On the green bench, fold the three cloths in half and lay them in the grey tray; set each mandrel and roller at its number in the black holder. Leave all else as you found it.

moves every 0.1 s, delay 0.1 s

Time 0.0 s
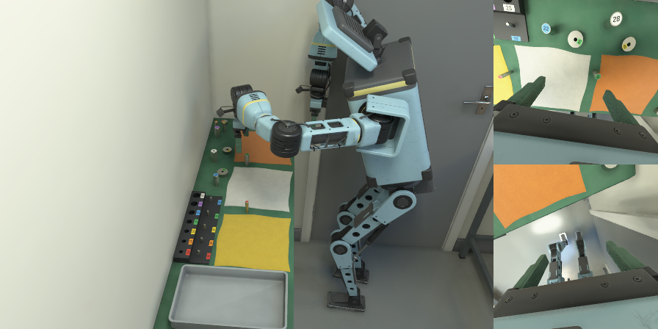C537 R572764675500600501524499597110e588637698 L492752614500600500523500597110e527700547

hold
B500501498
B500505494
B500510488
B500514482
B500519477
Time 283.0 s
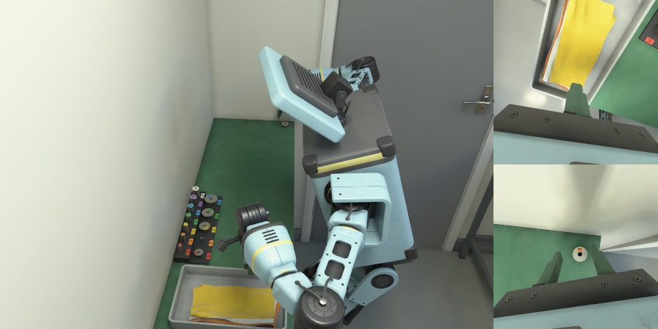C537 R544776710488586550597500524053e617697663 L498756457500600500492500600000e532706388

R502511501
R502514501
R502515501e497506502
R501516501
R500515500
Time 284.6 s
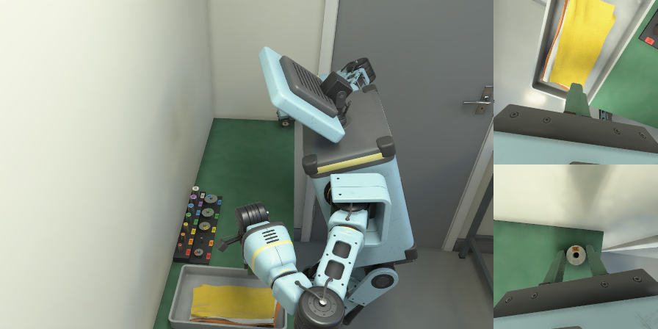C537 R545788711488586550597500524039e613699665 L498756457500600500492500600000e532706388

hold
hold
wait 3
R500495500
R500490499
R499487497
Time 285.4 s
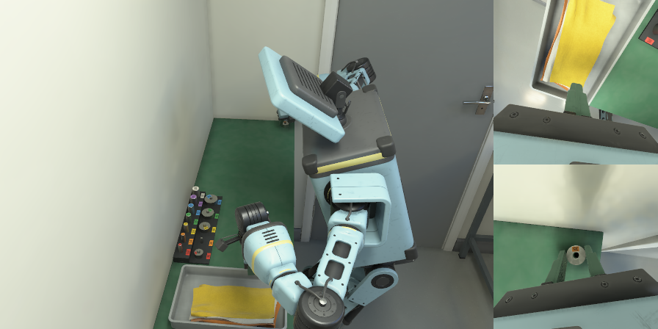C537 R545787711488586550597500524034e613699665 L498756457500600500492500600000e532706388

R496484496
R492483492500498500500e504500498
R488484488500496500500
R483484483500496500500
R479486480500496500500
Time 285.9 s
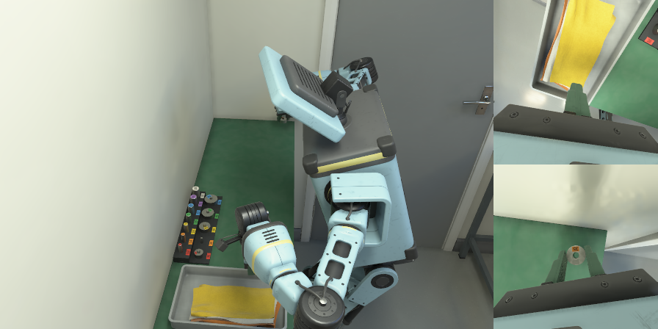C537 R540778706486586549596500527034e615698664 L498756457500600500492500600000e533706388

R476488476500494500500
R475490472500493500500e490504505
R473493468500493500500e485507507
R471495465500493500500e480506509
R471496463500492500500e477507509
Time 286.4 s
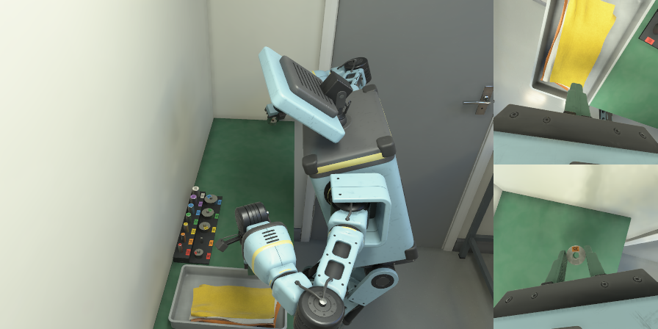C537 R526773691481586547592500539034e610699667 L499756457500600500492500600000e532706388

R471497462500492499500
R471497462500492500500
R471498462500492500500
R471498462500492500500
R471497462500492500500
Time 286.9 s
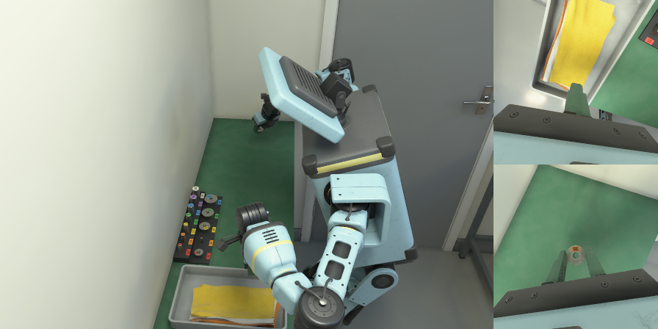C537 R508771669473586544585499553034e591703673 L498756457500600500492500600000e532706388

R471497462499492500500
R471498462499492499500
R472498462500492500500
R472498461500492500500
R474497460500492500500e456506495
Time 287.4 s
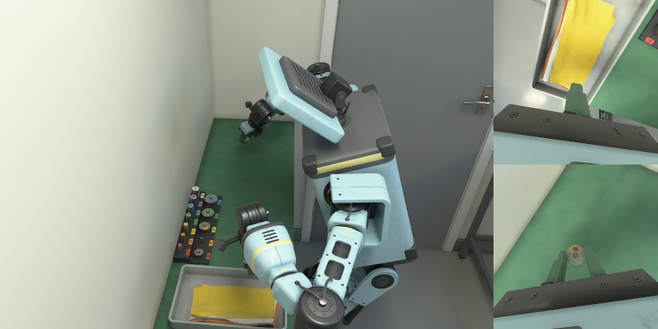C537 R493770650468586539576499565034e573708674 L498756457500600500492500600000e532706388

R477498459500491500500
R480498457500490500500
R484500455500489500500
R485499454500489500500
R487500454500489500500
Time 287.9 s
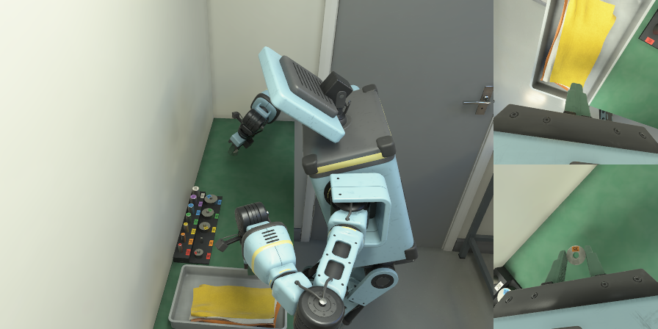C537 R481769626461586533563499578034e550712670 L498756457500600500492500600000e532706388

R487500454499488500500e463504481
R487500453499488500500e463502480
R488499453500489500500
R488500453500489500500
R488500453500490500500
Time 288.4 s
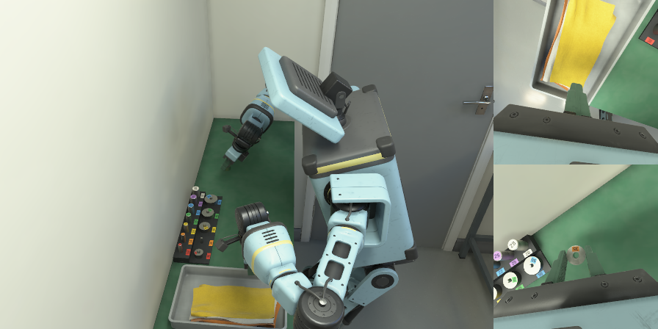C537 R474769600455586524545499589034e528715660 L498756457500600500492500600000e532706388

R490501453500492500500
R491500453499493500500
R491500453499494500500
R491500454500494500500
R491501453500493500500
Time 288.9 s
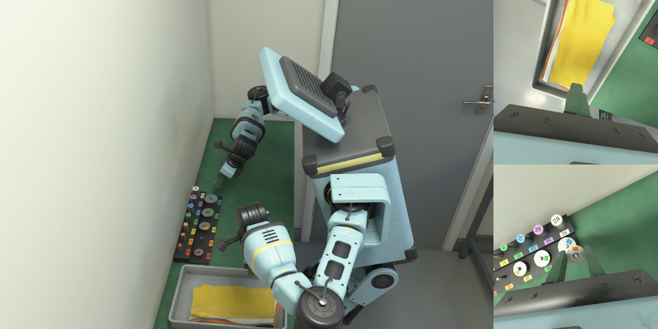C537 R467770572453587517531499595034e507718638 L498756457500600500492500600000e532706388

R491501453500493500500
R492500453500494500500
R492500453500494500500
R491500453499493500500
R491501455499493501500
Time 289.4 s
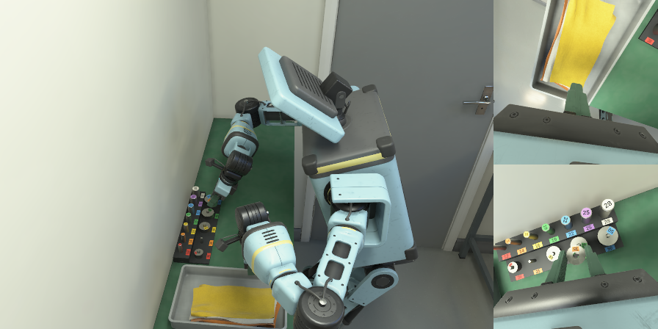C537 R462770548452587512520498598034e498719620 L498756457500600500492500600000e532706388

R491502456499494501500
R492504460500495500500
R492506464500496500500
R492509471
R493511477
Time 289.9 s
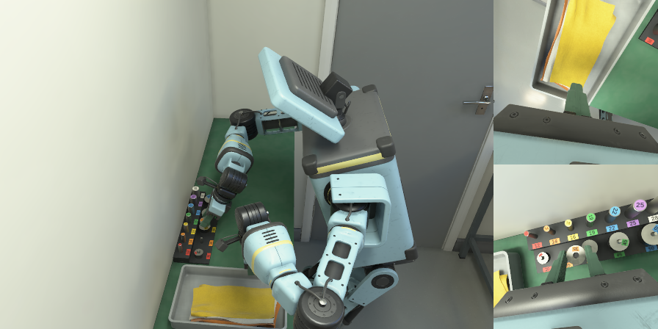C537 R457773526450587507511498599034e493720600 L498756457500600500492500600000e532706388

R494512484
R495512491
R497511495
R499509498
R500505500
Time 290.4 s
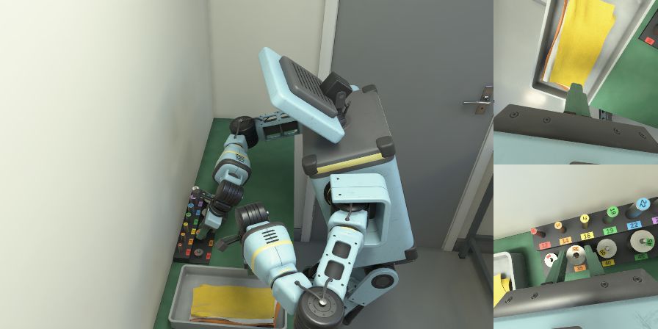C537 R454779520450586507511499599034e494723592 L498756457500600500492500600000e532706388

hold
R500500500
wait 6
R500501500
R499503499
R499504499
